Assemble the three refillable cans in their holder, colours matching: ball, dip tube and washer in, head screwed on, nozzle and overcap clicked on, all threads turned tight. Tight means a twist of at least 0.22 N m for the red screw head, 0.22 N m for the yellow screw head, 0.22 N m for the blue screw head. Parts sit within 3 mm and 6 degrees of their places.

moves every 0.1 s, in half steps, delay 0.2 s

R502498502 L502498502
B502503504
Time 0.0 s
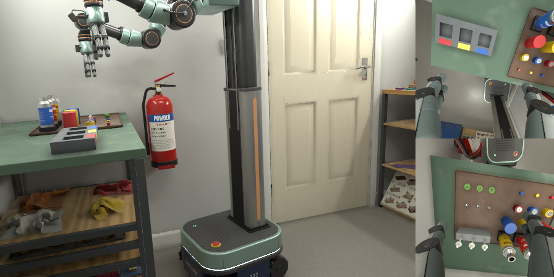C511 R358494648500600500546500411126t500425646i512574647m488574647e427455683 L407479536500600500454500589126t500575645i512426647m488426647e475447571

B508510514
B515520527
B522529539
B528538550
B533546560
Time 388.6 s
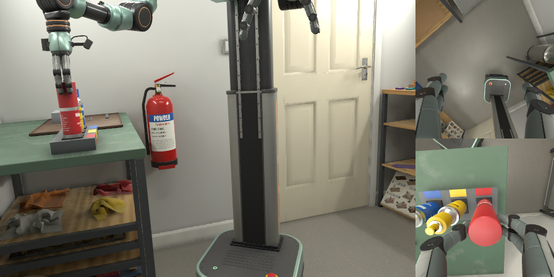C511 R398504482500600499529500404042t500470645i512528646m488529646e436449552 L534480429500600500407500536126t500575645i512426647m488426647e561448499

R504480504
hold
hold
hold
hold
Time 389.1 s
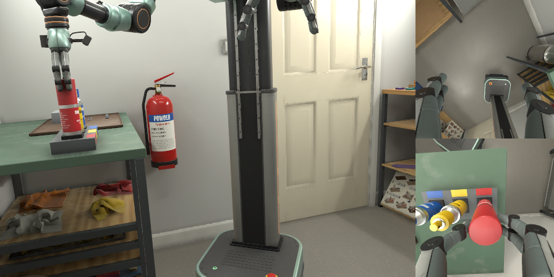C511 R399502482500600499529499404042t500470645i512529646m488529646e436450553 L534480429500600500407500536126t500575645i512426647m488426647e561448499

R500506500
R500514502
R502510504
hold
hold
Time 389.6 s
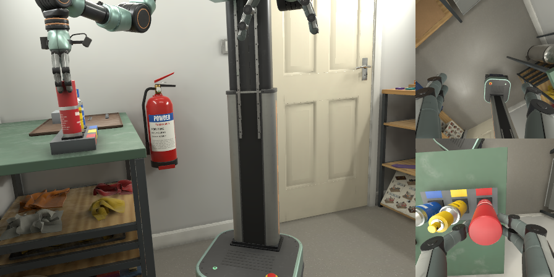C511 R398504482500600499529500404042t500470645i512529646m488529646e436450553 L533480429500600500407500536126t500575645i512426647m488426647e561448499

hold
hold
hold
R500500502
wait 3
Rt500511497i500492498m500492498
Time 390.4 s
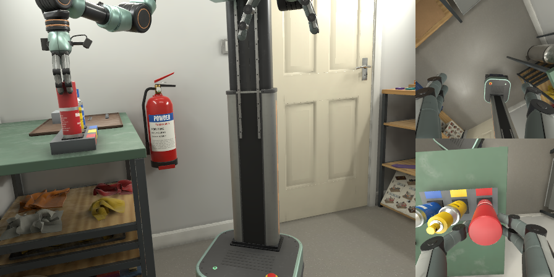C511 R398504482500600499529499404042t500470645i512529646m488530646e436450553 L534480429500600500407500536126t500575645i512426647m488426647e561448499

R500498502t500501500i500499500m500499500
Rt500498500i500501500m500501500
R500492502t500497500i500503500m500503500
R502468502t500497500i500504500m500504500
R502440502t500495500i500506500m500506500
R502434504
R502446504m500503500
R502468502
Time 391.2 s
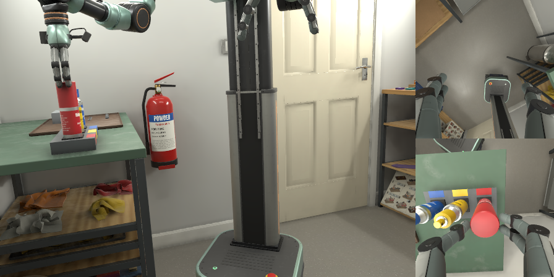C511 R398494482500600499529499404055t500464645i512535646m488536647e435449552 L534480429500600500407500536126t500575645i512426647m488426647e561448499

R500488502t500499500
hold
hold
B499500501
B491500505
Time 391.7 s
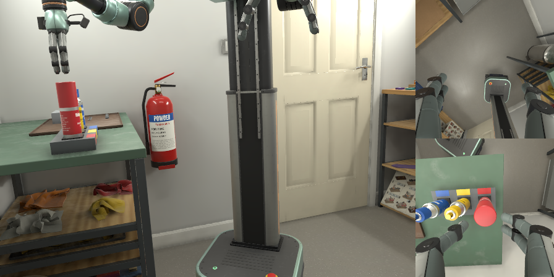C511 R398491482500600499529499404057t500462645i512536646m488537647e434448552 L534480429500600500407500536126t500575645i512426647m488426647e561448499

B476501511
B463501515
B460501516
B469501513
B486501506
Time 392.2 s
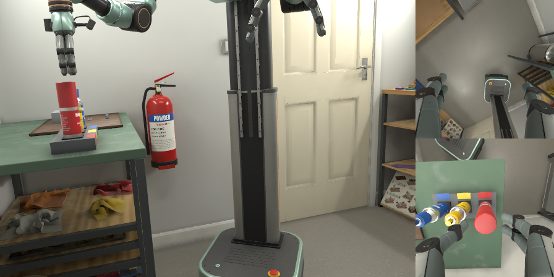C511 R408491489500600500533500405057t500462645i512536646m488537647e441449561 L545480441500600500405500532126t500575645i512426647m488426647e570448513

hold
hold
hold
hold
hold
